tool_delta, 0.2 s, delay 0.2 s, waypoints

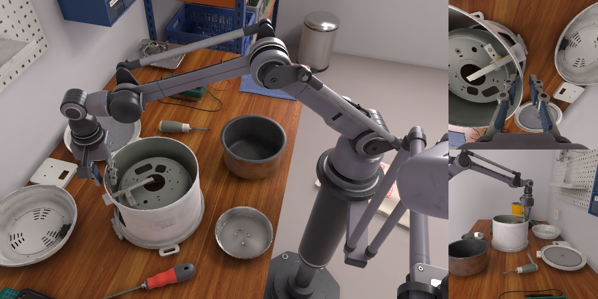R -291 704 530, 0 100 0, -100 0 -7, 24. Camera 868, 0 75 66, 100 0 0

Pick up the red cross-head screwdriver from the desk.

R500500470500500500507
